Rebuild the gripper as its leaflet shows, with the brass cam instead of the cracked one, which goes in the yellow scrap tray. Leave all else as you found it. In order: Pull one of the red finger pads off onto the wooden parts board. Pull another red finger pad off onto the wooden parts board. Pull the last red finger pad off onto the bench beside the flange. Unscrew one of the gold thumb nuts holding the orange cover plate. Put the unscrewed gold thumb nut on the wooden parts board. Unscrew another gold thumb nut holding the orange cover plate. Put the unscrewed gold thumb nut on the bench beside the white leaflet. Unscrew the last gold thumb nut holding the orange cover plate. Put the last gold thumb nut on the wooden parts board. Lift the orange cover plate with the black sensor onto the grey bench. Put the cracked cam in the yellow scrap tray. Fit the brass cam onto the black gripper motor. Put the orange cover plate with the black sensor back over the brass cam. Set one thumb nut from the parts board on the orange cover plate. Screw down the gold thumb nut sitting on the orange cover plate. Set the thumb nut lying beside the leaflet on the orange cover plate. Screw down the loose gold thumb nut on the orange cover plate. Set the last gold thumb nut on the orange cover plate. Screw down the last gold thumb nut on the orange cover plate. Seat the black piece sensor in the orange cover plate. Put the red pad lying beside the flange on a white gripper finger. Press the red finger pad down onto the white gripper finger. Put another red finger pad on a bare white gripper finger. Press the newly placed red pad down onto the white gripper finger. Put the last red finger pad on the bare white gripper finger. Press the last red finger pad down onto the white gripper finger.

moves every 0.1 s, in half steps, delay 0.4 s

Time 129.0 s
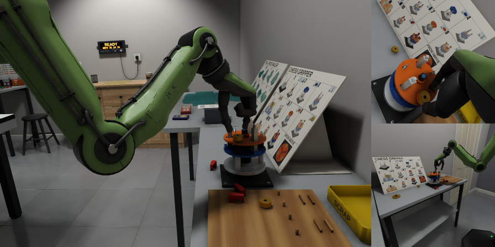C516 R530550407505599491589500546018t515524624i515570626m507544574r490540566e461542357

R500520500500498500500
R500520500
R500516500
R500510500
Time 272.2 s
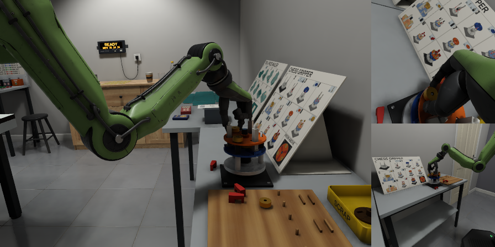C516 R531557426502600497583500556015t509526625i522568626m507545575r490540567e460540371

Rt508510499i494490497
Rt509507500i495493498
Ri495494498
Rt510506499i495494498
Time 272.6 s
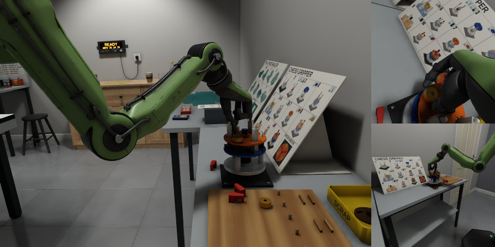C516 R531557426502600497583500556002t501535624i530559625m507545575r490540567e460540371

Rt510506498i494494497
Rt512506498i494494497
Rt512507498i493493497
Rt512509497i494492497
Rt510510497i495491497
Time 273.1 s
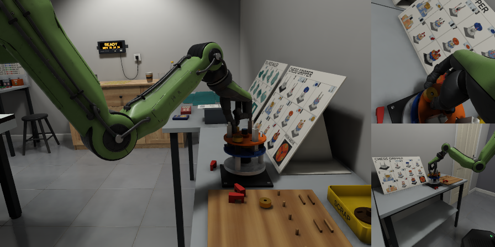C516 R531557426502600497583500556003t503534625i527560626m507545575r490540567e460540371

Rt509511497
Rt504499500i498501500
Rt503496500i499504500
Rt500496500
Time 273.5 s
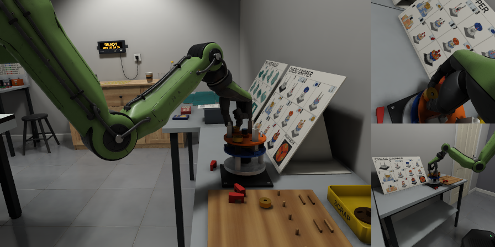C516 R531557426502600497583500556009t510530625i519564626m507545575r490540567e460540371

Rt495497500i504502500
Rt488501500i510499500
Rt485506500i515495500
Rt487508499i513493499
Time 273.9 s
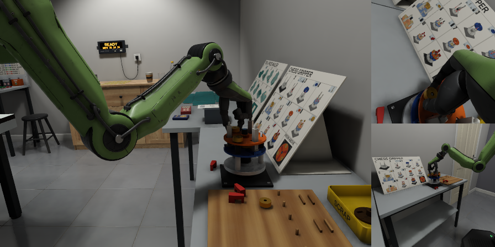C516 R531557426502600497583500556012t516528625i515566626m507545575r490540567e460540371

Rt495509499i505492499
Rt503510499i498491498
Rt508510499i494489498
Rt509507500i495492499
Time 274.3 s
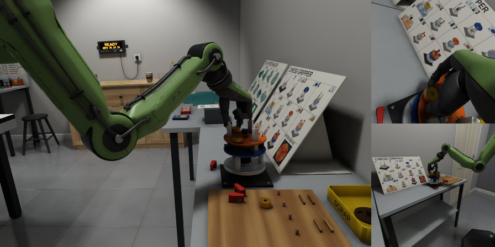C516 R531557426502600497583500556013t506527625i525567626m507545575r490540567e460540371

Ri495493498
Rt509506499i495494497
Rt510506498i494494497
Rt512506498i494494497
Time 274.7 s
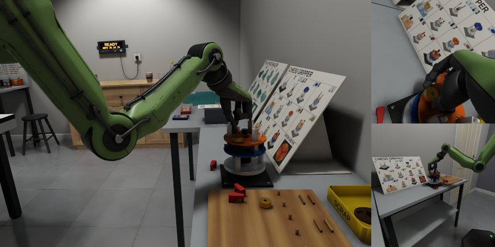C516 R531557426502600497583500556001t501535624i529559625m507545575r490540567e460540371

Rt512507498i493493497
Rt512508497i494492497
Rt511509497i494491497
Rt510510497
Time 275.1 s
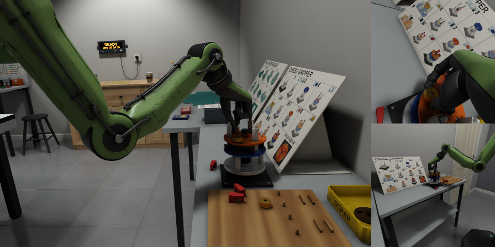C516 R531557426502600497583500556004t503534624i526560625m507545575r490540567e460540371

Rt505500500i498500500
Rt503498500i499503500
Rt501496500i499504500
Rt498497500i502503500
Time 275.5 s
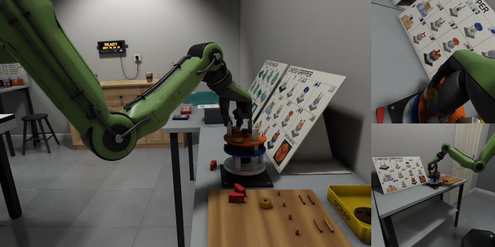C516 R531557426502600497583500556010t512530624i518564626m507545575r490540567e460540371

Rt491499500i508500500
Rt485504500i513496500
Rt485507500i514493500
Rt491508499i508492499
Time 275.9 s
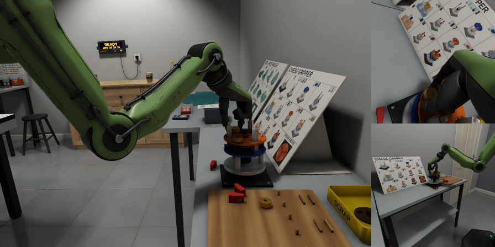C516 R531557426502600497583500556014t517527624i515568626m507545575r490540567e460540371

Rt500509499i501491498
Rt506510499i495490498
Rt508510499i494490498
Rt509506500i495493498
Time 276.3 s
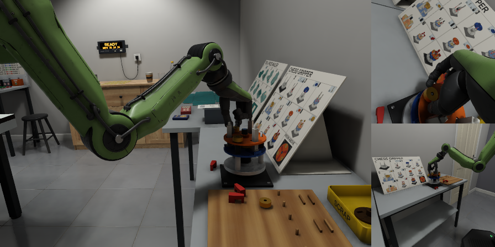C516 R531557426502600497583500556011t503529625i527565626m507545575r490540567e460540371

Rt509506499
Rt510506499i495494497
Rt511506498i494494497
Rt512506498i493494497
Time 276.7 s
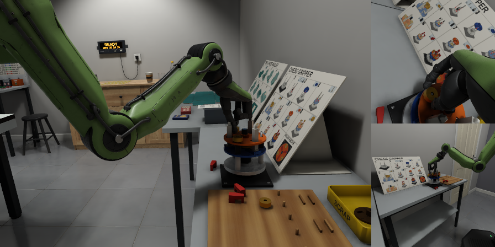C516 R531557426502600497583500556001t501535624i528559626m507545575r490540567e460540371

Rt512507498i493493497
Rt512509497i494492497
Rt510510497i496491497
Rt508511497
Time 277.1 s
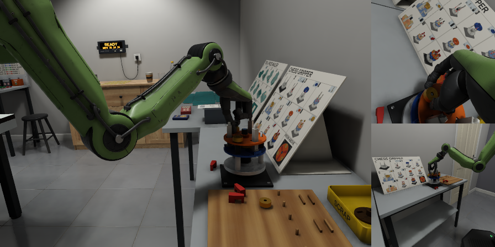C516 R531557426502600497583500556006t505532624i524562626m507545575r490540567e460540371

Rt503499500i498501500
Rt502496500i499504500
Rt500496500
Rt494498500i505502500
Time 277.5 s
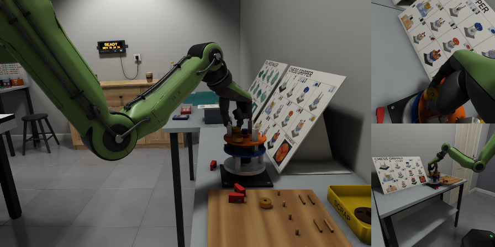C516 R531557426502600497583500556010t513530624i517565626m507545575r490540567e460540371

Rt487502500i511498500
Rt485506500i515494500
Rt489508500i511492500
Rt497509499i504492499
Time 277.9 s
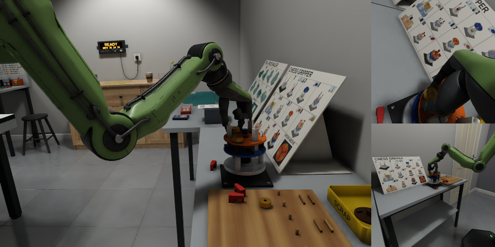C516 R531557426502600497583500556015t516526624i515568625m507545575r490540567e460540371

Rt504510499i497490498
Rt508510499i494490497
Rt509506500i495493498
Rt509506499i495493498
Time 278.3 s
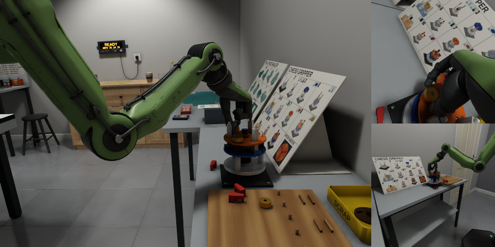C516 R531557426502600497583500556008t501531625i530563626m507545575r490540567e460540371

Rt509506499i495494498
Rt510506498i494494497
Rt511506498i494494497
Rt512507498i494493497
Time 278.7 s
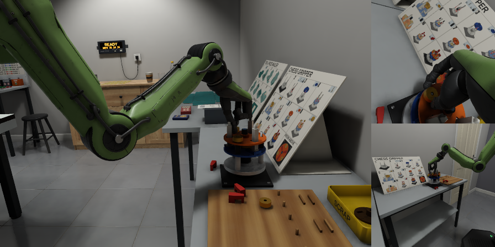C516 R531557426502600497583500556002t502535625i528559625m507545575r490540567e460540371

Rt512508497i494492497
Rt511510497i495491497
hold
Rt504500500i497500500
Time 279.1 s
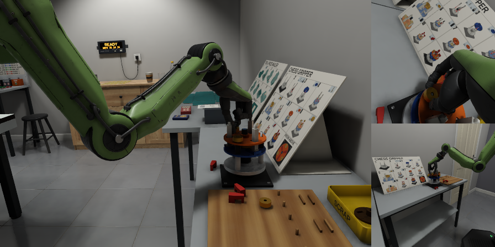C516 R531557426502600497583500556007t506532624i523562626m507545575r490540567e460540371

Rt503497500i498503500
Rt502496500i499504500
Rt497497500i503503500
Rt489500500i509500500
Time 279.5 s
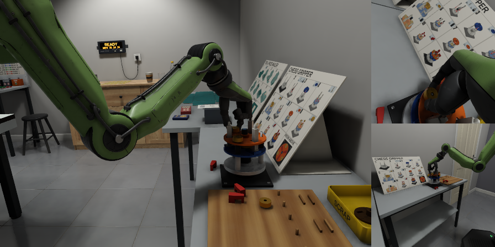C516 R531557426502600497583500556010t514530624i516564626m507545575r490540567e460540371

Rt484505500i514495500
Rt485507499i513493499
Rt493508499i507492499
Rt502509499i499491498
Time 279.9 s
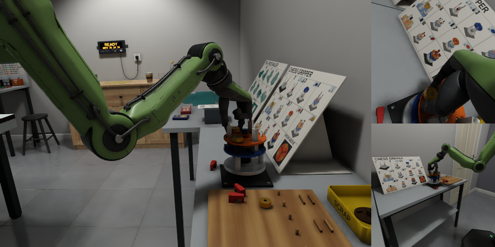C516 R531557426502600497583500556015t516526625i515568626m507545575r490540567e460540371

Rt508511499i495490498
Rt510507500i495492498
Ri495493498
Rt509506500i495494498
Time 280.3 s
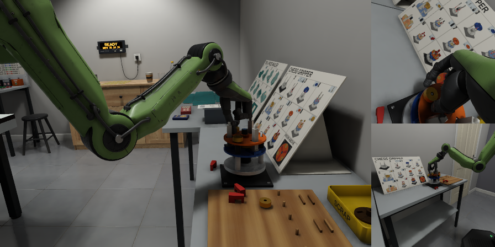C516 R531557426502600497583500556004t499533624i531561625m507545575r490540567e460540371

Rt510506499i495494498
Rt511506498i494494497
Rt512507498i493493497
Rt512508497i493493497
